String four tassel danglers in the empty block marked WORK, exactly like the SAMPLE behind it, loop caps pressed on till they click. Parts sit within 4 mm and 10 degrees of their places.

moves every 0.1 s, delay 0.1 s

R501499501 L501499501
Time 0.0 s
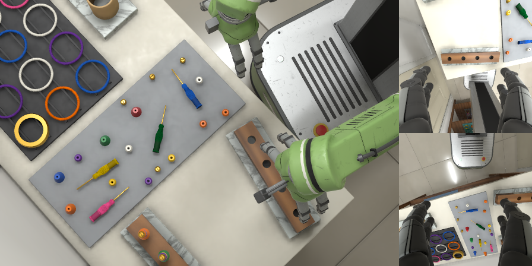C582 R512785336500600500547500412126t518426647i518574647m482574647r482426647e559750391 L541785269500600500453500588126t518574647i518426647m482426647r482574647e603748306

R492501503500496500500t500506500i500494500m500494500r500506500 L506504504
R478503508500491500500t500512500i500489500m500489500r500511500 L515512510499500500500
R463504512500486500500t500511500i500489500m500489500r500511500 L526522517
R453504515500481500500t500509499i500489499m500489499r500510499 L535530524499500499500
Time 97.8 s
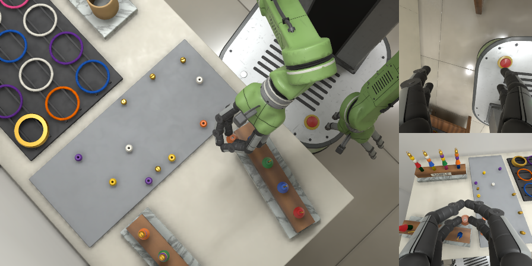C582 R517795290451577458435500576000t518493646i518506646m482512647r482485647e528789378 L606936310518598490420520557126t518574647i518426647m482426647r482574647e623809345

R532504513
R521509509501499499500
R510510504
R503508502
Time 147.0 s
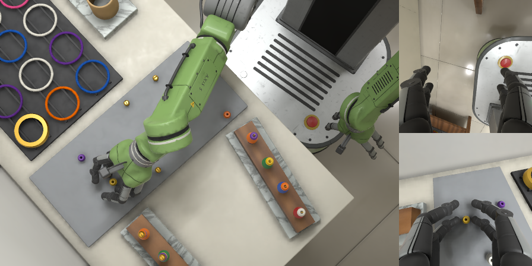C582 R449830268446577466447500585022t518481646i518519647m482519646r482481646e514799359 L606936310518598490420520557126t518574647i518426647m482426647r482574647e623809345

Rt500505500i500494500m500495500r500504500
hold
Rt500505500i500494500m500495500r500504500
Rt500505500i500494500m500495500r500504500
Rt500505500i500494500m500495500r500504500
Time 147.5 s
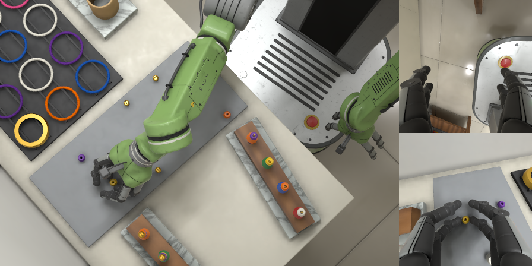C582 R449830268446577466447500585010t518487646i518513647m482514647r482485646e514799359 L606936310518598490420520557126t518574647i518426647m482426647r482574647e623809345

Rt500505500i500494500m500498500r500502500
Rt500505500i500494500m500500499r500499500
Rt500505500i500495499m500500499
Rt500501500i500498499m500497499r500502499
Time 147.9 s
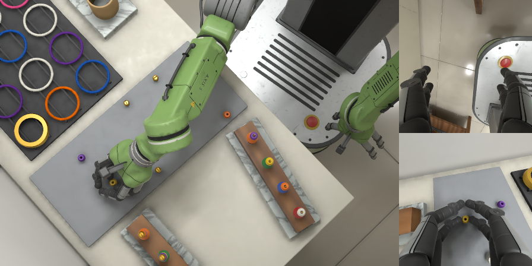C582 R449830268446577466447500585000t518493647i518507647m482514647r482484647e514799359 L606936310518598490420520557126t518574647i518426647m482426647r482574647e623809345

Rt500503498i500494497m500492498r500508498
R500498501t500502498m500493498r500507498
R500496501t500504498i500491496m500490497r500510497
R501494501t500502499i500495498m500494498r500506498
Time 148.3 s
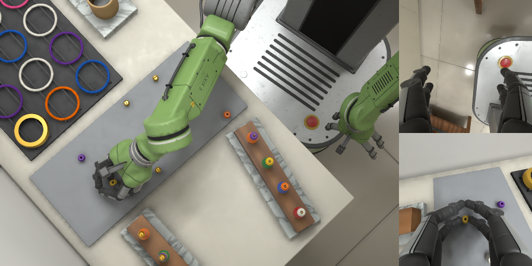C582 R449829269446577466447500585000t518493646i518505646m482512647r482486647e514799358 L606936310518598490420520557126t518574647i518426647m482426647r482574647e623809345

R502491501i500496498
R511487499
R526483497500499500500
R541480495500498500500
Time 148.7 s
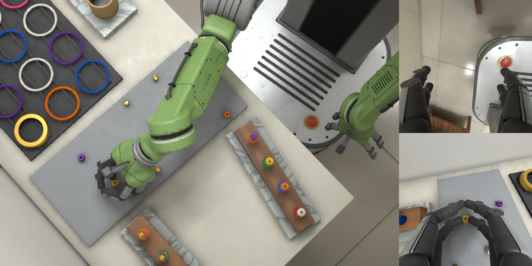C582 R455824268446577466447500585000t518492646i518505646m482512647r482486647e515798358 L606936310518598490420520557126t518574647i518426647m482426647r482574647e623809345

R550480494500497500500
R555482493500497500500
R557483493500498500500
R557483493500498500500t500502499
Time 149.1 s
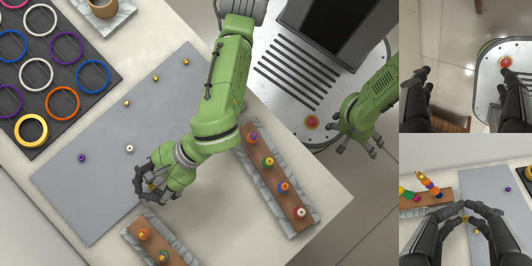C582 R478816265447576463443500582000t518493646i518505646m482512647r482486647e522797359 L606936310518598490420520557126t518574647i518426647m482426647r482574647e623809345

R558483492500497499500
R558484492501497499500
R558483492501497500500
R558483492500497500500t500502499i500497498
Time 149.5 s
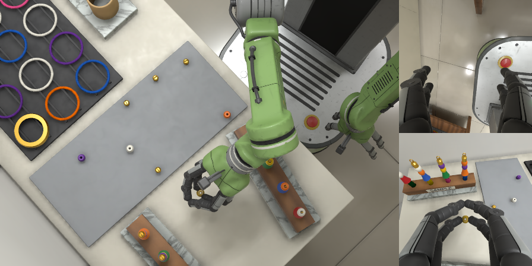C582 R503809261448576462440500580000t518492646i518505646m482512647r482486647e529793355 L606936310518598490420520557126t518574647i518426647m482426647r482574647e623809345

R558484493500497499500
R557484493500498499500
R555485493500498499500
R552486493500497500500
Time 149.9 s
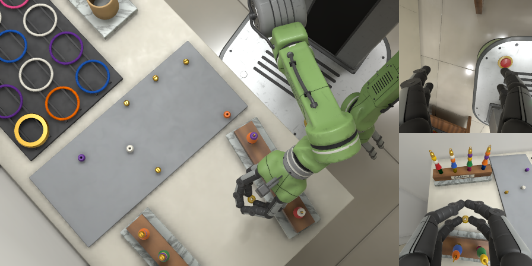C582 R528802258450577460437500578000t518493646i518506646m482512647r482486647e538788349 L606936310518598490420520557126t518574647i518426647m482426647r482574647e623809345

R548489494500497500500i500496499
R540492496
R530495497500498499500
R521498498
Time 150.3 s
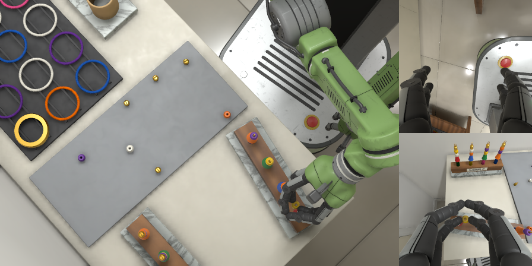C582 R546799256451577458435500576000t518492646i518505646m482512647r482486647e546783345 L606936309517598490420520557126t518574647i518426647m482426647r482574647e623809345

R513501499
R506503500
R502503501
R501501501
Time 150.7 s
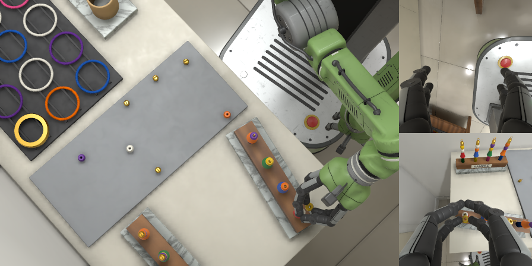C582 R550800255452577458434500576000t518492646i518505646m482512647r482486647e547783344 L606936309517598490420520557126t518574647i518426647m482426647r482574647e623809345

hold
hold
hold
R499500501
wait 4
R496499498
R493499496
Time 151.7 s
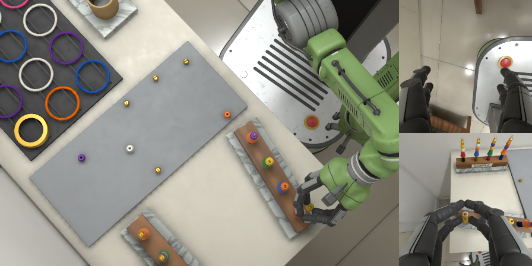C582 R550800255452577458434500575000t518492646i518505646m482512647r482486647e547783344 L606936310517598490420520557126t518574647i518426647m482426647r482574647e623809345

R493500495
R494500496
R496501499
R498502501
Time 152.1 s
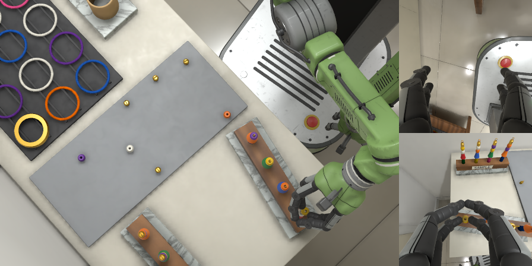C582 R547800253452577458434500575000t518492646i518505646m482512647r482486647e546783343 L606936309517598490420520557126t518574647i518426647m482426647r482574647e623809345

R500504501
R500506501
R500508501
R500510501
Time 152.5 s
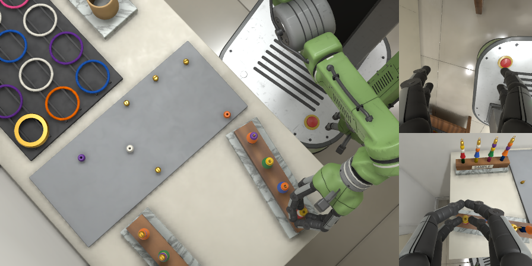C582 R547803253452577458434500576000t518492646i518505646m482512647r482486647e546784343 L606936310517598490420520557126t518574647i518426647m482426647r482574647e623809345

R499509501
R499507501
hold
hold
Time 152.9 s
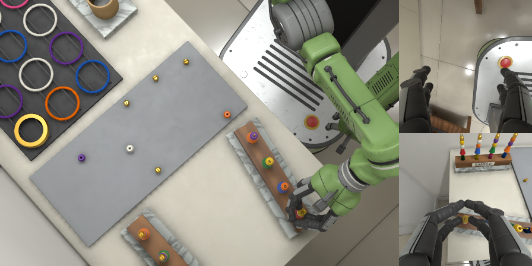C582 R547806253452577458434500575000t518492646i518505646m482512647r482486647e546785344 L606936309517598490420520557126t518574647i518426647m482426647r482574647e623809345

hold
Rt500501499i500497498m500496498r500505498
Rt500496500i500504500m500500499r500501499
Rt500491501i500511501m500505500r500497500
Rt500489501i500514501m500506500r500495500
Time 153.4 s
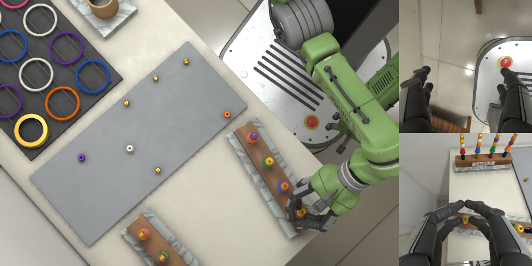C582 R547806253452577458434500575004t518489646i518508646m482514647r482485646e546785344 L606936309517598490420520557126t518574647i518426647m482426647r482574647e623809345

Rm500506500r500495500
Ri500506500r500497500
Rt500499500m500501500
hold
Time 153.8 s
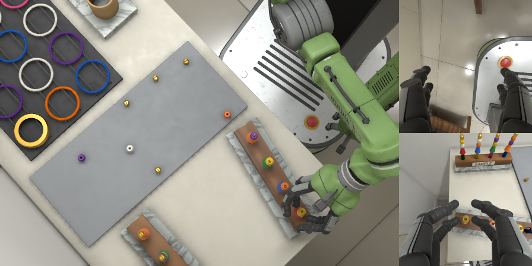C582 R547806253452577458434500575023t518480647i518519647m482519647r482481647e546785344 L606936309517598490420520557126t518574647i518426647m482426647r482574647e623809345

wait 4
R499492502
R497478502
R486470506
R469472513500502500500
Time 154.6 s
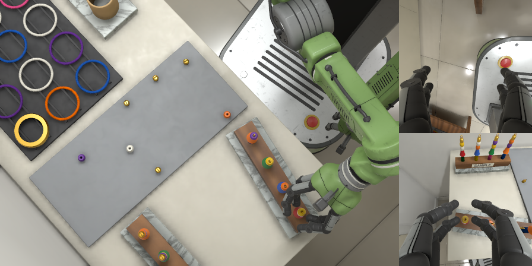C582 R546800253452577458434500575023t518480647i518519647m482519647r482481647e545783344 L606936309517598490420520557126t518574647i518426647m482426647r482574647e623809345

R455484519500503500500
R446497522500503500500
R441508523500504501500
R441514523500504501500
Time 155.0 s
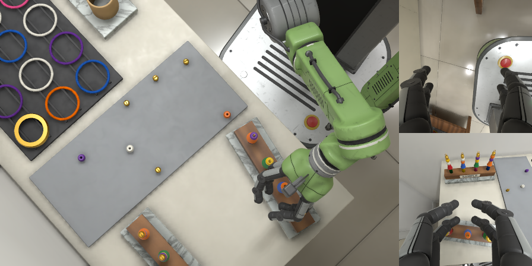C582 R526795261451577459437501578023t518480647i518519647m482519647r482481647e535787351 L606936310517598490420520557126t518574647i518426647m482426647r482574647e623809345

R442518524500504500500
R441518524500504500500
R441518524500504501500
R442518524500504501500
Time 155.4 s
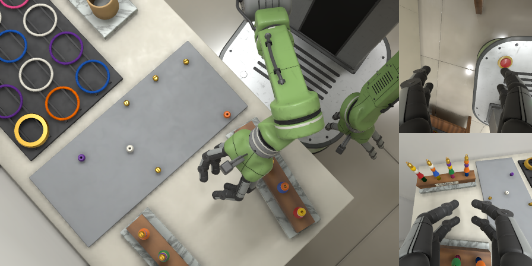C582 R500803271449577462441501581023t518480647i518519647m482519647r482481647e527794363 L606936310517598490420520557126t518574647i518426647m482426647r482574647e623809345

R443518524501504501500
R443518523501504501500
R446518522500504500500
R450519520500504500500
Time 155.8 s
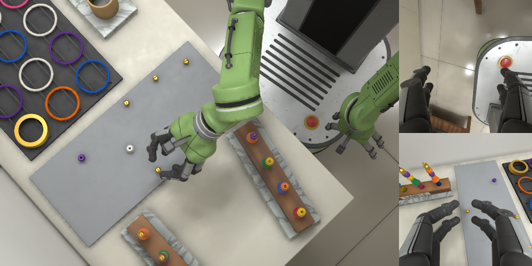C582 R475811281447577465446500584023t518480647i518519647m482519647r482481647e522798370 L606936310518598490420520557126t518574647i518426647m482426647r482574647e623809345

R459519517500503501500
R470519512
R483517507500501501500
R493514503
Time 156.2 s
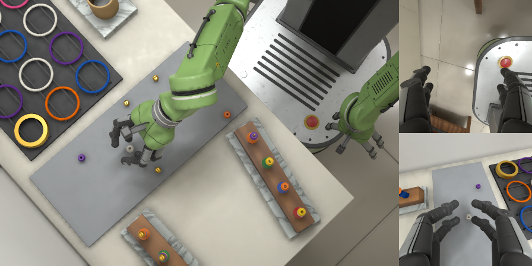C582 R459820287445577467449500586023t518480647i518519647m482519647r482481647e521800373 L606936310518598490420520557126t518574647i518426647m482426647r482574647e623809345

R499510501
R501506500
hold
hold
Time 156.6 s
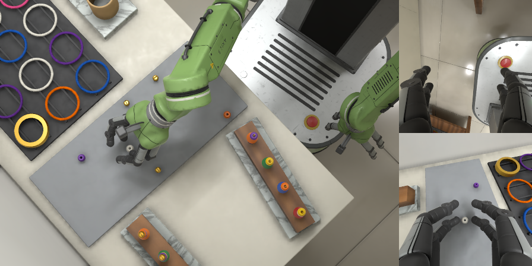C582 R458823287445577468449500586023t518480647i518519647m482519647r482481647e521801374 L606936310518598490420520557126t518574647i518426647m482426647r482574647e623809345

R500500501
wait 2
R501508500
R501516499
R500515499
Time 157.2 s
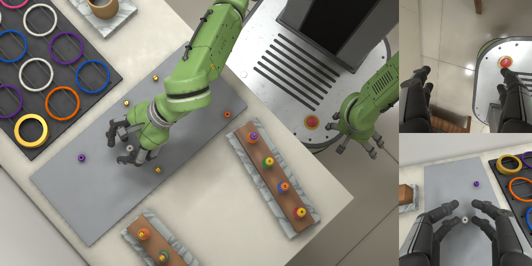C582 R458827287445577468449500586023t518480647i518519647m482519647r482481647e521802375 L606936310518598490420520557126t518574647i518426647m482426647r482574647e623809345

R500510499
R500505500
hold
hold
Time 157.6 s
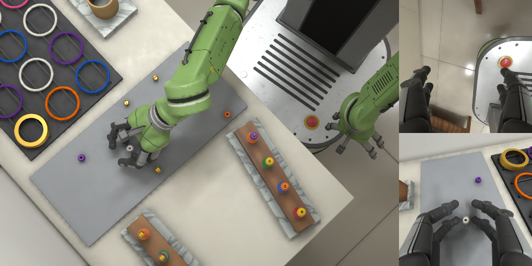C582 R458830287445577468449500586023t518480647i518519647m482519647r482481647e521803375 L606936310518598490420520557126t518574647i518426647m482426647r482574647e623809345

Rt500503500i500497500m500497500r500503500
Rt500506500i500495500m500495500r500505500
Ri500495500m500495500
Rt500506500i500495500m500495500r500505500
Rt500506500i500495500m500495500r500505500
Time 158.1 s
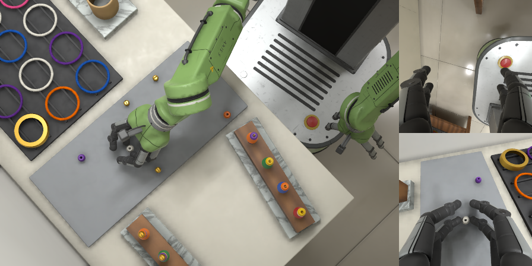C582 R458830287445577468449500586012t518487647i518514647m482514647r482485647e521803375 L606936310518598490420520557126t518574647i518426647m482426647r482574647e623809345

Rt500505500i500495500m500498500r500502500
Rt500506500i500495500m500500499r500500499
Rt500505500i500494500
Rt500504500i500494500
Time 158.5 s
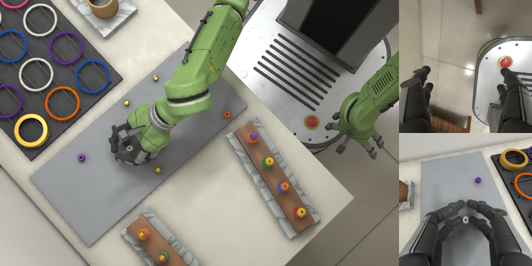C582 R458830287445577468449500586000t518494647i518509647m482514647r482485647e521803375 L606936310518598490420520557126t518574647i518426647m482426647r482574647e623809345

Rt500502499i500497499m500497499r500503499
R501499501t500505497i500493496m500491497r500509497
R502493500t500503498i500496497m500494499r500506499
R506485499m500495499
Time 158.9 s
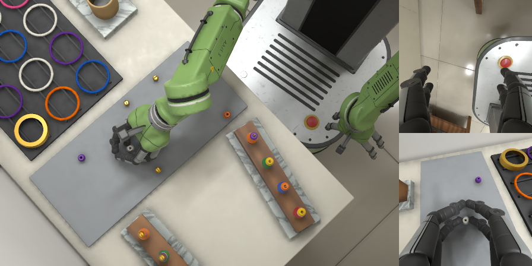C582 R458829287445577468449500586000t518495646i518507646m482513646r482486646e521802375 L606936310518598490420520557126t518574647i518426647m482426647r482574647e623809345

R522479496499499500500
R539477492500497500500m500495498r500505498
R551476489500496500500
R557478488500496500500
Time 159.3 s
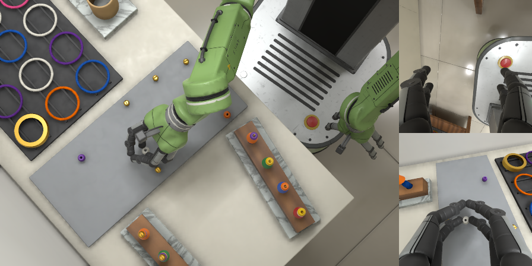C582 R473819283446576465446500584000t518495646i518508646m482513646r482486647e523800375 L606936310518598490420520557126t518574647i518426647m482426647r482574647e623809345

R559479487500497500500
R561479486500496499500
R562479486500496499500
R562480486500496499500
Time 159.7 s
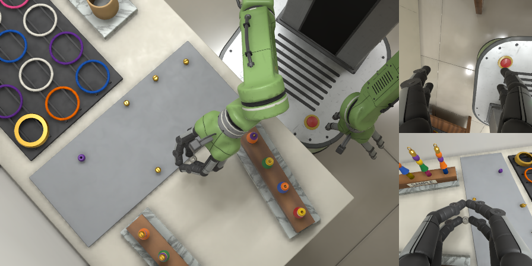C582 R499810278448576462442500581000t518495646i518508646m482513646r482486647e527797370 L606936310518598490420520557126t518574647i518426647m482426647r482574647e623809345

R561480486500496499500
R560480487501496500500
R557482488500496500500
R552485489500496499500
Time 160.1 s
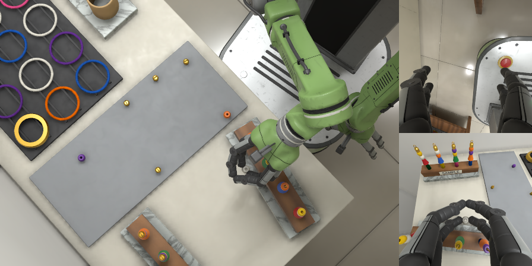C582 R525802272449576459437500578000t518495646i518508646m482513646r482486647e534791361 L606936310518598490420520557126t518574647i518426647m482426647r482574647e623809345

R543489491500497499500
R533494493500498499500
R522498495500498499500
R513500498
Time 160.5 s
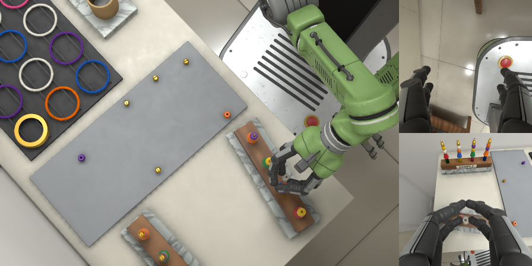C582 R540799268451577458435500576000t518495646i518507646m482513646r482486647e540787356 L606936310517598490420520557126t518574647i518426647m482426647r482574647e623809345

R506502500i500497498
R502502500
hold
R500500501
